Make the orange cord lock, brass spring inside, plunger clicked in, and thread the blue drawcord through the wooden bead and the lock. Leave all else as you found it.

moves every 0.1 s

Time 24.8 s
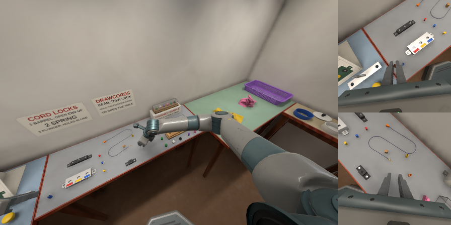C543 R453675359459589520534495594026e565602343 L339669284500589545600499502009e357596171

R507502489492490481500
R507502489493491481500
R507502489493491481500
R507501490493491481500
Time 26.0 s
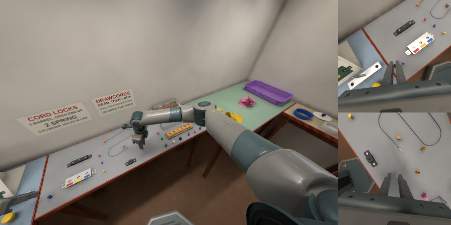C543 R456676354493600501515500599026e544591345 L339669284500589545600499502009e358596171

hold
hold
R499502500500499500496
R497507500
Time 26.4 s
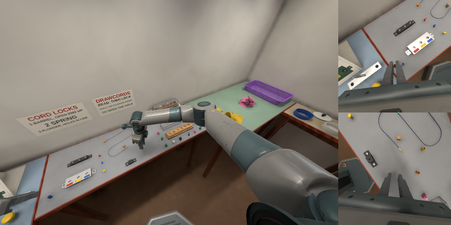C543 R456677354493600501515500599022e544591345 L339669284500589545600499502009e358596171

R494512499500499500496
R493516499500499500496e487500497
R494515499500499501496e487494500
R497513500e489491501
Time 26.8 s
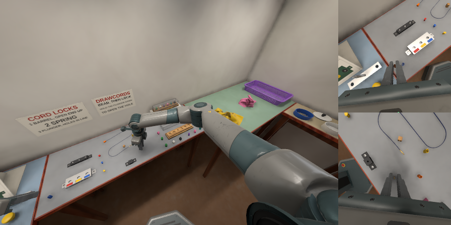C543 R454682353493600501514500599017e541592345 L339669284500589545600499502009e358596171

R499510500e491493501
R501508500e494497500
hold
R501502499
